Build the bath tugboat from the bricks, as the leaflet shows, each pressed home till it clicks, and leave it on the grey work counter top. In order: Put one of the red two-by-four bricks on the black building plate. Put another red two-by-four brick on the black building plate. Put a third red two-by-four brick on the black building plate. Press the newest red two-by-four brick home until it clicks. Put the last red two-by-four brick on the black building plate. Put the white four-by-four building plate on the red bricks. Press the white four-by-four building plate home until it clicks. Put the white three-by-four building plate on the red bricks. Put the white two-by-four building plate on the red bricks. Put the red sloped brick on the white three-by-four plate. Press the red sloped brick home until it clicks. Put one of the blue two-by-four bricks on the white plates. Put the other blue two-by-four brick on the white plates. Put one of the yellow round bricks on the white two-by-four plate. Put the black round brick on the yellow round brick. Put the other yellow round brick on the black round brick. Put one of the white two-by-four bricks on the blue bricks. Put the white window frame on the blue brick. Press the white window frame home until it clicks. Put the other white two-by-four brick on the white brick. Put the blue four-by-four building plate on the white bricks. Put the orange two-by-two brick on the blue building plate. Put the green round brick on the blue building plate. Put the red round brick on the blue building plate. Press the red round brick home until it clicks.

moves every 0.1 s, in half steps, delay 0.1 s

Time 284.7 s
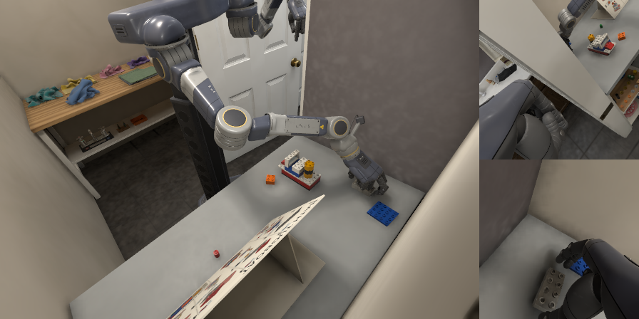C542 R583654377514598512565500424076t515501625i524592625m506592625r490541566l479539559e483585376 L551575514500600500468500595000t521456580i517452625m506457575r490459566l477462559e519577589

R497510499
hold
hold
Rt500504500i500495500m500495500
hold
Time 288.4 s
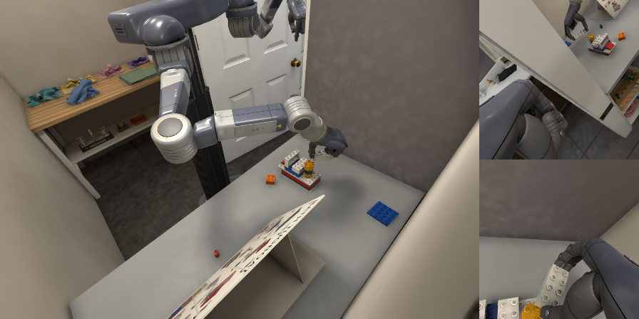C542 R549628391496598518598500519057t515510624i523582625m505582625r490542556l478541551e450576360 L551575514500600500468500595000t521456580i517452625m506457575r490459566l477462559e520577589

R456498519501462502500t502543488m500478494r499501500l500501500e486510501
R462500517500462500500e490510502
R465504516500462500500e499510503
R470510512501464502500e506510504
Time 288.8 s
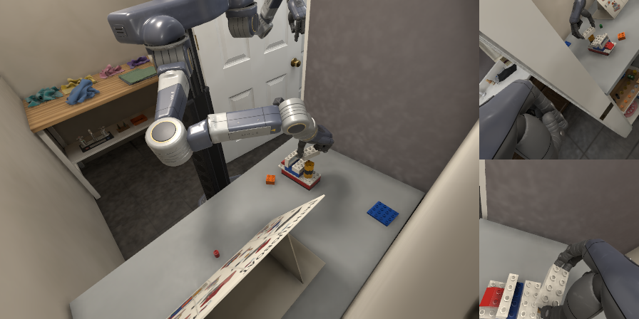C542 R540628395491598517589500546057t514510624i523582625m506582625r490543556l478542551e447579360 L551575514500600500468500595000t521456580i517452625m506457575r490459566l477462559e520577589

R476516510501466502500e510510505
R481518507500470500500
R489512504500484500500
hold
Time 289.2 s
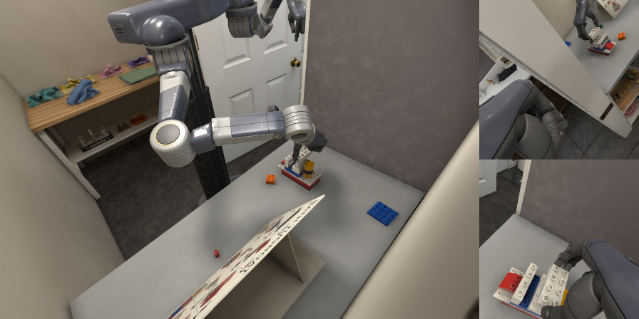C542 R535631397487598514575501566057t514510624i523582625m506582625r490543556l478542551e448581361 L551575514500600500468500595000t521456580i517452625m506457575r490459566l477462559e520577589

hold
R498500501500500500500
R497514503
R496528506
R497528503
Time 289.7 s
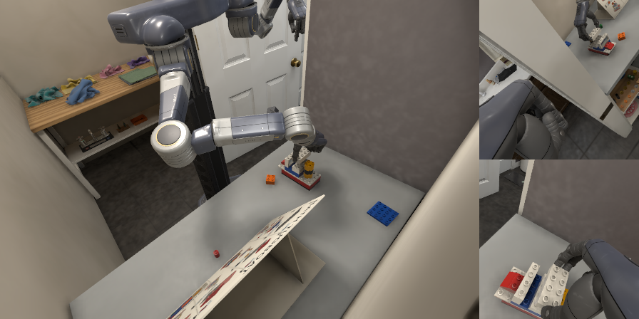C542 R535633397486598514575501566057t514510624i523582625m506582625r490543556l478542551e448582361 L551575514501600500468500595000t521456580i517452625m506457575r490459566l477462559e520577589

R500522500
R500514500
R499508498
R499504498
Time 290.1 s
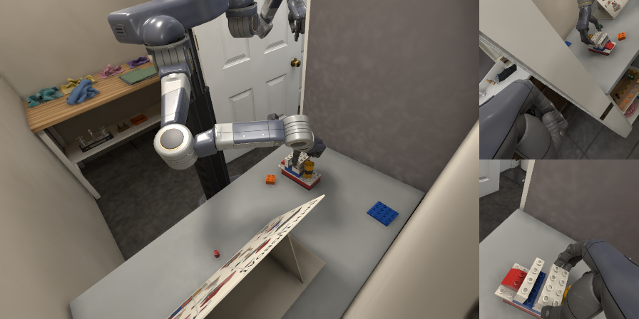C542 R535638398486598514575501566057t514510624i523582625m506582625r490543556l478542551e448585363 L551575514501600500468500595000t521456580i517452625m506457575r490459566l477462559e520577589

hold
hold
hold
R499498498
hold
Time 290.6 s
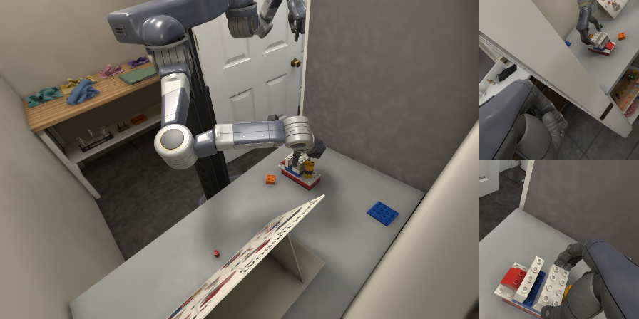C542 R536638398487598514575500566057t514510624i523582625m506582625r490543556l478542551e449585363 L551575514501600500468500595000t521456580i517452625m506457575r490459566l477462559e520577589

hold
hold
R498502501t504543489
R497508499
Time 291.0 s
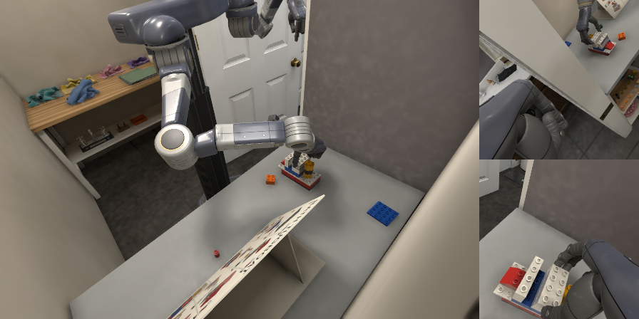C542 R536638397486598514575501566057t514510624i523582625m506582625r490543556l478542551e449585363 L551575514500600500468500595000t521456580i517452625m506457575r490459566l477462559e520577589

R497514499
R497520499e503504501
R497526499501500502500e503506503
R497532499e502510506
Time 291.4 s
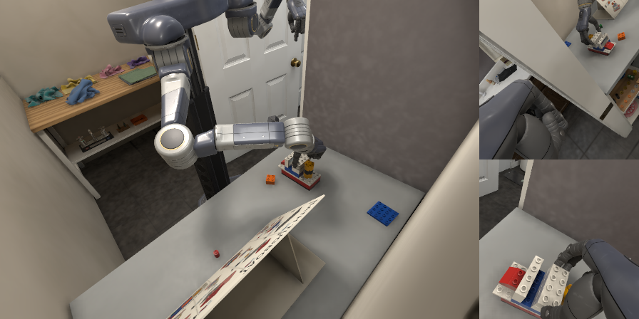C542 R536639397487598515575500566057t515509624i524581625m506582625r490543556l478542551e449585363 L550575514501600500468501595000t521456580i517452625m506457575r490459566l477462559e520577589

R497536499
R496538500
R496538500
hold
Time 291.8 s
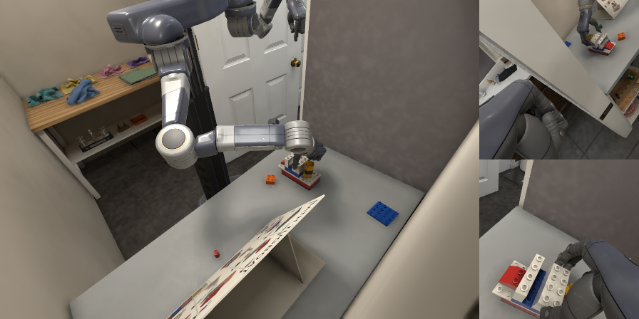C542 R536641397487598515575499566057t515509624i524581625m506581624r490543556l478542551e449586363 L550575514501600500468501595000t521456580i517452625m506457575r490459566l477462559e520577589

hold
R496514500
R496502500t502534494i499484498m499485498
R496500500t501512500i500494500m500495500
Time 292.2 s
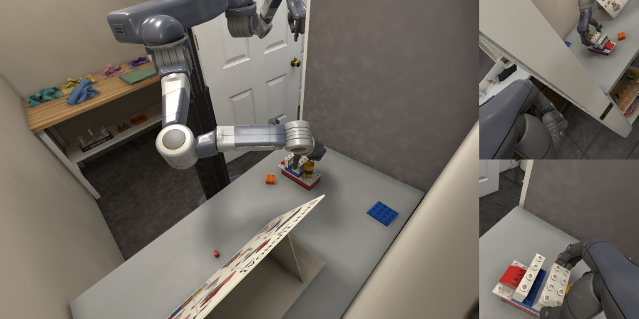C542 R536641397487598515575500566057t515509624i523581625m506581624r490543556l478542551e449586363 L550575514501600500468500595000t521456580i517452625m506457575r490459566l477462559e520577589

Rt500499500i500501500m501500500
R496502500t500498500i500502500m500501500
Rt500497500i500503500m500503500
Rt500497500i500504500m500503500
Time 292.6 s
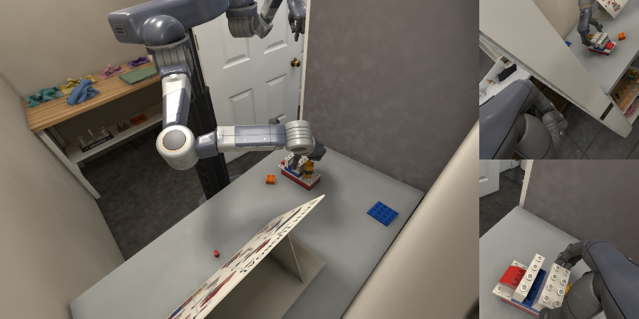C542 R536641397486598515575500566062t516506624i524583625m507583624r490543556l478542551e449586363 L551575514500600500468500595000t521456580i517452625m506457575r490459566l477462559e520577589

Rt500494499i500508500m500509500r500499502l501498502
Rt500497499i500505500r500498506l500499502
Rt499500500m500503501r500499504l501498505
Rl500500504
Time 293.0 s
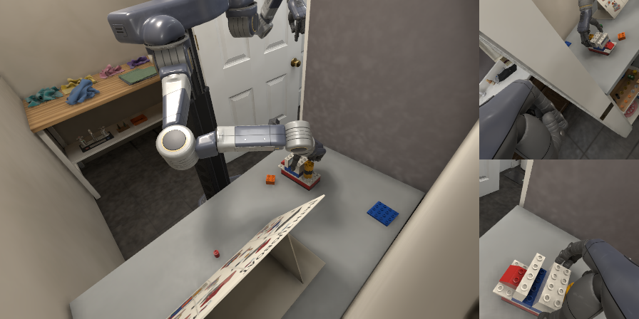C542 R536641397486598515575501566074t516501624i524590625m507591625r490541560l478540553e449586363 L551575514501600500468500595000t521456580i517452625m506457575r490459566l477462559e520577589

R498496501r500500502l500499502
R498484501t500502500l500500502
R498474501r500500502
R497480499r500500502l501500502
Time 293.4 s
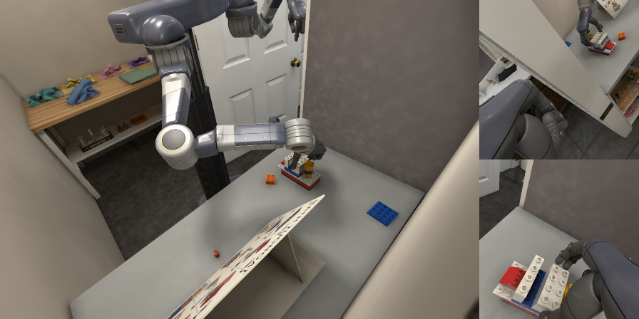C542 R536639397486598515575501566071t515503624i524590625m507590625r490541562l478540557e449586363 L551575514501600500468500595000t521456580i517452625m506457575r490459566l477462559e519577589

Rr500500502
Rr500500502
R498500501l500500501
R498496501r500499501
R498480501
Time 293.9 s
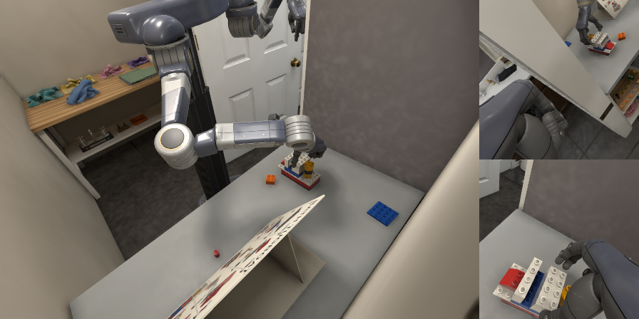C542 R536637397486598515575501566070t515504624i524590625m507590625r490541565l478539559e449585363 L551575514501600500468500595000t521456580i517452625m506457575r490459566l477462559e519577589

R498466501r500499501e501478491
R496474501
hold
hold
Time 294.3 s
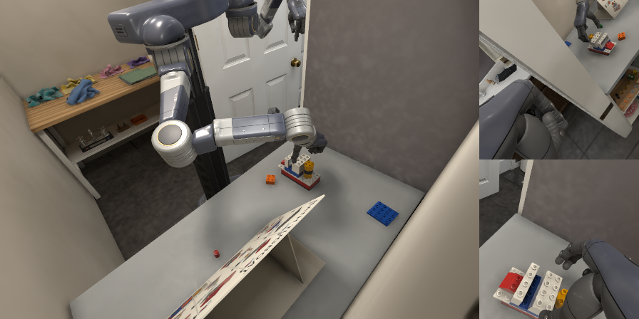C542 R536632397486598515575501566070t515504624i524590625m507590625r490540566l478539559e449581361 L551575514501600500468500595000t521456580i517452625m506457575r490459566l477462559e519577589

hold
Rt500499500i499501500m500499500
Rt500496501i498505501m499487497
Rt500490500i495511500m498466482
Rt500487499i493512499m499460463
Rt500489498i494510498m501470459
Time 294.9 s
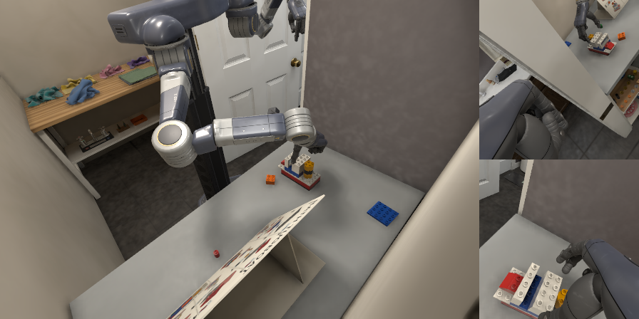C542 R536632397486598515575501566069t515497625i520598626m505564614r490540566l478539559e449582361 L551575514501600500468500595000t521456580i517452625m506457575r490459566l477462559e520577589

Rt500493499m501488472
hold
Rm500499494
Rm500500496
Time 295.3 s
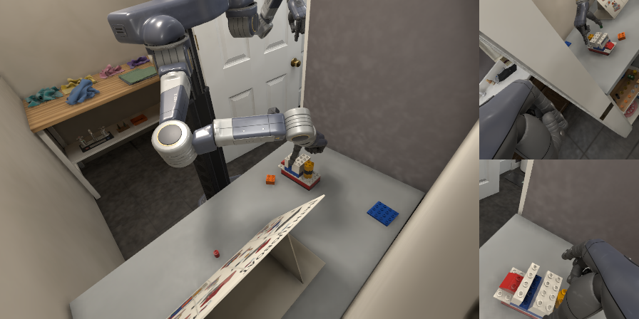C542 R536632397486598515575501566072t515487623i516606624m506544579r490540566l478539559e449582361 L551575514501600500468500595000t521456580i517452625m506457575r490459566l477462559e520577589

R503496497499508498500t500510502i499492502
R509490490500522496500t500514502i499488502
R515488483500532494500t500514501i500488501m500500499
R520492479498536494500i500489495
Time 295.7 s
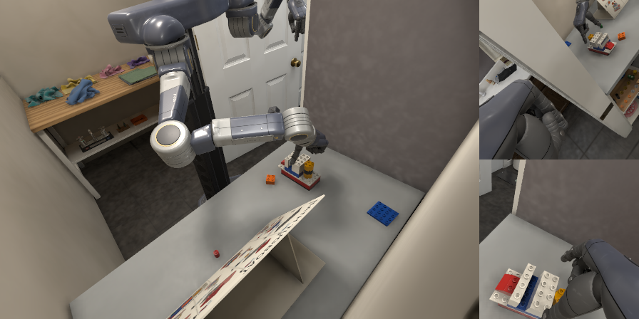C542 R537631396489598516580500560061t515495624i515598626m506544575r490540566l478539559e447582361 L551575514500600500468500595000t521456580i517452625m506457575r490459566l477462559e520577589

R525498475498538494500i500490490
R530502473497538493500i501488483e492494497
R535504469497536493500t500499497i501489487e501492497
R538506466497536493500t500505493i501490492e508496499
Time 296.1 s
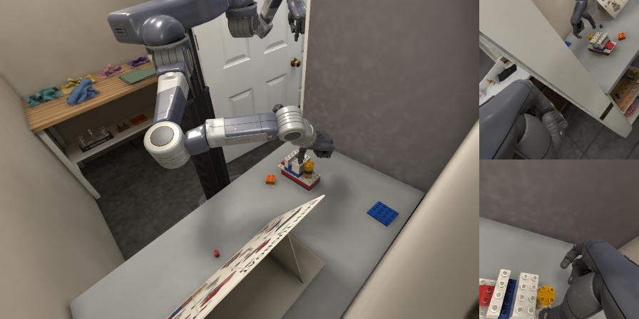C542 R543631391498599516594497535043t515504625i515582615m506544574r490540566l478539559e444581361 L551575514501600500468500595000t521456580i517452625m506457575r490459566l477462559e520577589

R542510464497538493500t501511485i501492498e515498500
R543512462495538493500t501511484
R545514461496536495500t500509488
R547516460496536495500t501509495
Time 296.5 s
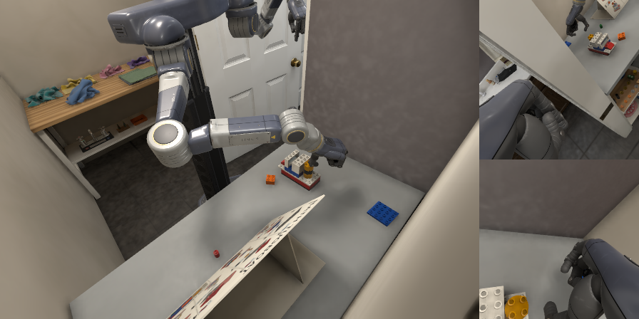C542 R553633382506599513599493507027t516515611i517570607m506544574r490540566l478539559e447580361 L551575514501600500468500595000t521456580i517452625m506457575r490459566l477462559e520577589

R549516461493538494500t500502500i501497499
R549518461494538496500t500506499i501491497m500500498r500501498l501500498e543506511
R549520459494538496500t500502499i500500501m501500500r500501500l501500500e546508514
R547522460494538496500i500501501m500500501e549516520
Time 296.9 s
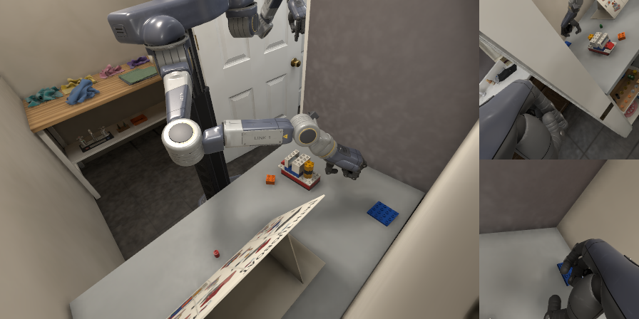C542 R564637373512599507597490479019t516521607i518566606m506544574r490540566l478539559e455582362 L551575514501600500468500595000t521456580i517452625m506457575r490459566l477462559e520577589

R546522463494538496500t501501500i499505501r500500501e550520523
R543522466492538497500e553518526
R539524468493538498500
R538524470493538498500
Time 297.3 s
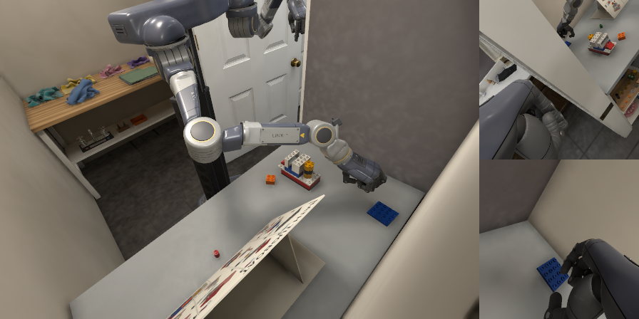C542 R575643364515599498587486453017t517524606i517569607m506544574r490541566l479539559e466585367 L551575514501600500468500595000t521456580i517452625m506457575r490459566l477462559e520577589

R533524474493538498500
R526524479493538498500
R522526480493536498500
R518530484494532500500
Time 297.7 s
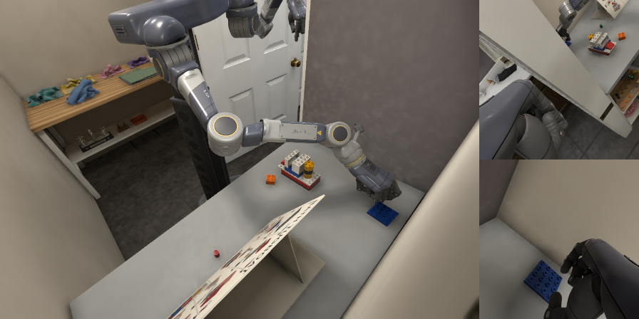C542 R583648358514598489570483431017t517525606i517570607m506544574r490541566l479539559e479588375 L551575514501600500468500595000t521456580i517452625m506457575r490459566l477462559e520577589

R510524492496524500500
R503510497
hold
hold
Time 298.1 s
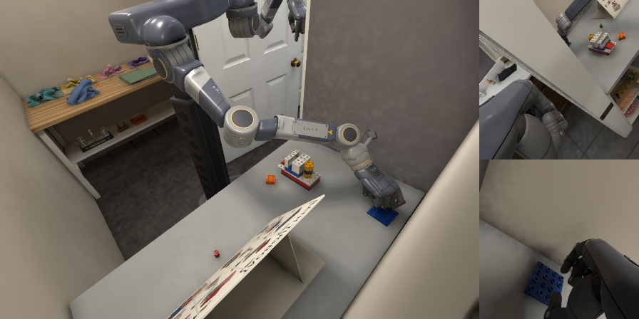C542 R586653355512598484557480420017t517525606i517570607m506544574r490541566l479539559e487589382 L551575514500600500468500595000t521456580i517452625m506457575r490459566l477462559e520577589

hold
hold
R496520501
R494538502
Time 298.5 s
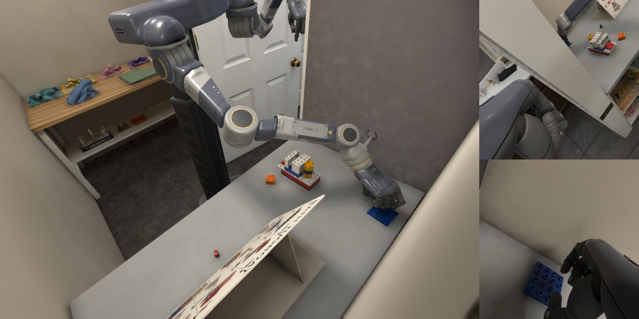C542 R586653355512598484557480421017t517525606i517570607m506544574r490541566l479539559e487589382 L551575514501600500468500595000t521456580i517452625m506457575r490459566l477462559e520577589

R494538502498500501500e511506517
R496530500
R496522500
R496516500
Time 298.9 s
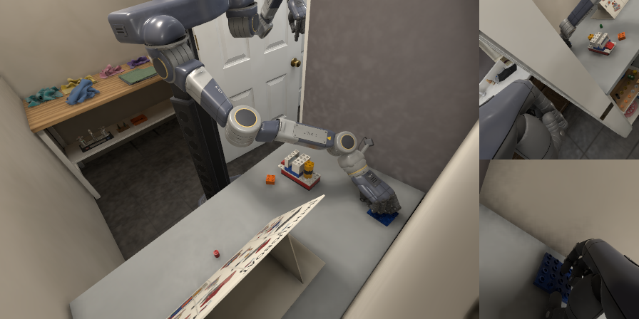C542 R586661355512598483558480421017t517525606i517570607m506544574r490541566l479539559e489591385 L551575514500600500468500595000t521456580i517452625m506457575r490459566l477462559e519577589

hold
hold
hold
R497504499t500503501i500496501
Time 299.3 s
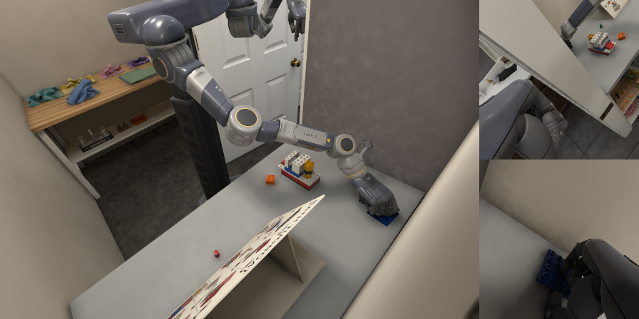C542 R585663355511598483558480421017t517525606i517570607m506544574r490541566l479539559e489591386 L551575514501600500468500595000t521456580i517452625m506457575r490459566l477462559e519577589

R497504499500500500500t501504501
Ri501495500
Rt501503500i501495500
Ri501495500
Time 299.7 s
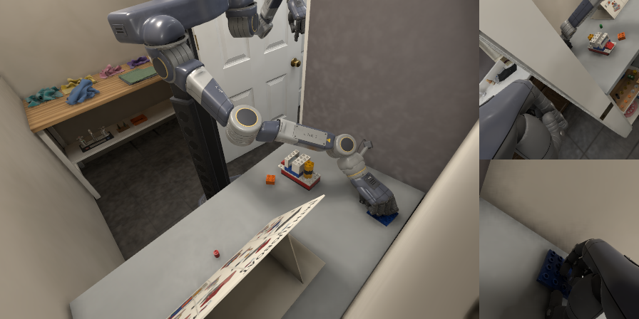C542 R585663356511598484558480421012t517527607i517566608m506543574r490541566l479539559e490591387 L551575514501600500468501595000t521456580i517452625m506457575r490459566l477462559e520577589

Rt500499499i500499499
Rt500502498i500497498m500500498r500500498l500500499
Rt501505498i501495497m500500497r500500497l500500497
Rm500500497
Rt501506499i501493498m500500497r500500497l501500497
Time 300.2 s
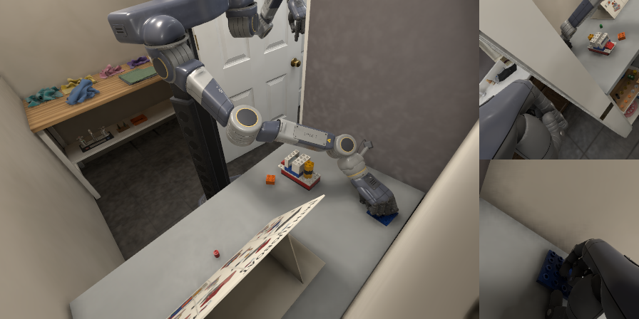C542 R586663355511598484558480421012t517528606i518565607m506544572r490540564l479540557e490591387 L551575514500600500468500595000t521456580i517452625m506457575r490459566l477462559e520577589

Rt501505498m500500497r500500497
Rm500500497l501501498
Rm500500497r500500497l500500498
R495502498
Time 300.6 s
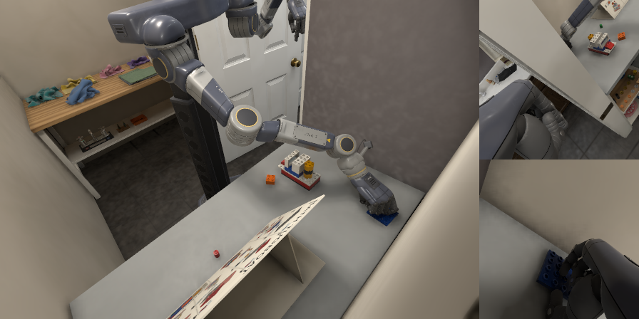C542 R586663356511598484558480421011t517528606i518565608m506544568r490540561l479540555e490591387 L551575514501600500468500595000t521456580i517452625m506457575r490459566l477462559e520577589

R497492499m500500497r500501497l500500498
R498478501
R495460504m501500497r500501498l500501498
R487448510
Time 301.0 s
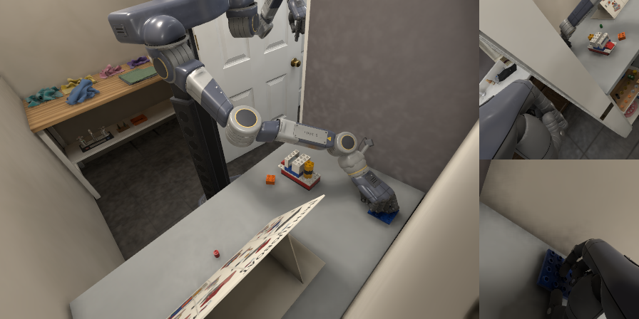C542 R586660356511598483558480421011t517528606i518564608m506544565r490541558l479540552e489591386 L551575514500600500468500595000t521456580i517452625m506457575r490459566l477462559e520577589

R468436523500498500500
R450430537500496500500m500501499r500501499l500501499e451488451
R435436549e448490454
R427446559501496502500e447498465
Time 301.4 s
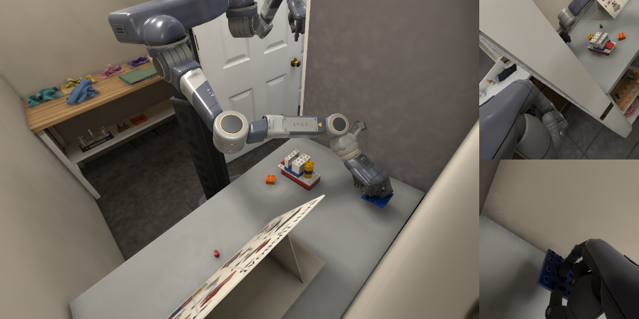C542 R578646362512598483559479422011t517528607i518564608m507544563r490542556l478541551e481589377 L551575514500600500468500595000t521456580i517452625m506457575r490459566l477462559e519577589

R422456563e449506473
R419464566501498502500e453508480
R418472569501498502500e458510486
R418476569501496502500e462512491
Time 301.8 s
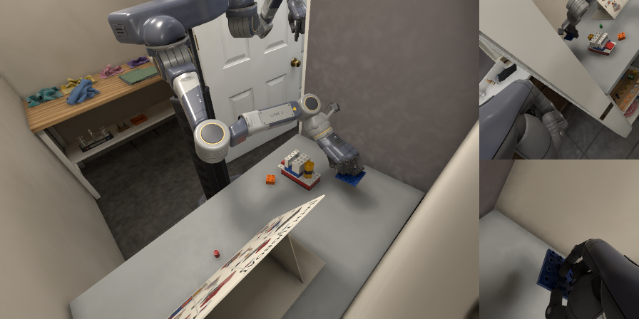C542 R561636377512598484561480423011t517528607i518564608m507545563r490542556l478542551e469589370 L551575514500600500468500595000t521456580i517452625m506457575r490459566l477462559e520577589

R416484570e465514494
R414488570500498500500e471516498
R414494570501496502500e475518501
R418502569501496502500e481520505
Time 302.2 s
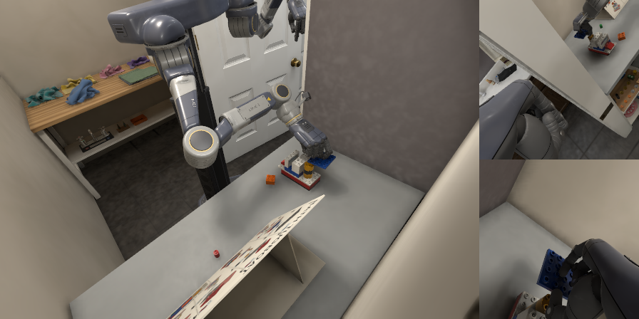C542 R541632394513598484563480425011t517528607i518564608m507545563r490542556l478542551e459594369 L551575514500600500468500595000t521456580i517452625m506457575r490459566l477462559e520577589

R430516558501496502500e484520508
R447526545e486518508
R469518525e495510504
Re498504501
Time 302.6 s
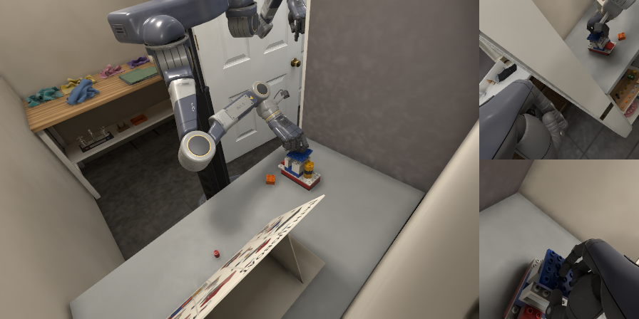C542 R530636404513598484565480426011t517528607i518564608m507545563r490542556l478542551e456597370 L551575514500600500468500595000t521456580i517452625m506457575r490459566l477462559e520577589

hold
R497500499
hold
hold
hold
